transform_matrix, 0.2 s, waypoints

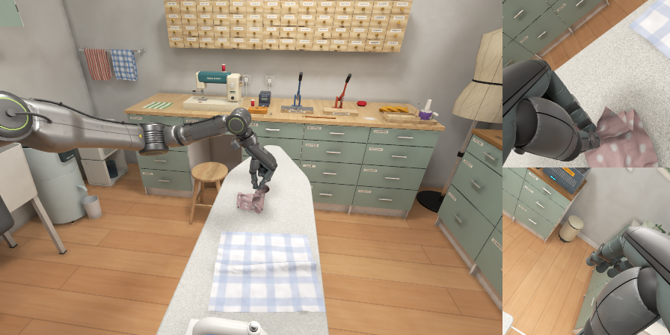R 708 45 1568, 0 0 -100, 100 0 0, 114, tips 18 -13 147, 25 124 148, 5 125 149, -15 125 145, -33 123 122. L 609 615 959, -18 0 -98, -98 0 18, 0, tips 18 -47 149, 19 -64 150, 8 -54 75, -12 -51 67, -26 -50 60. Camera 686 -169 1469, -11 87 -48, 99 14 1
right matrix: -0.001 1.000 -0.002 0.708 1.000 0.001 -0.002 0.045 -0.002 -0.002 -1.000 1.568; gripper: 0.114; thumb: 0.018 -0.013 0.147; index: 0.025 0.124 0.148; middle: 0.005 0.125 0.149; ring: -0.015 0.125 0.145; little: -0.033 0.123 0.122
left matrix: 0.004 -0.983 -0.184 0.609 -1.000 -0.004 0.000 0.615 -0.001 0.184 -0.983 0.959; gripper: 0.000; thumb: 0.018 -0.047 0.149; index: 0.019 -0.064 0.150; middle: 0.008 -0.054 0.075; ring: -0.012 -0.051 0.067; little: -0.026 -0.050 0.060

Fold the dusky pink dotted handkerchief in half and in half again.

right matrix: -0.001 1.000 -0.001 0.708 1.000 0.001 -0.001 0.045 -0.001 -0.001 -1.000 1.567
left matrix: 0.003 -0.928 -0.373 0.586 -1.000 -0.004 0.003 0.616 -0.004 0.373 -0.928 0.947; thumb: 0.019 -0.064 0.143; index: 0.022 -0.045 0.144; ring: -0.013 -0.051 0.067; little: -0.025 -0.049 0.060
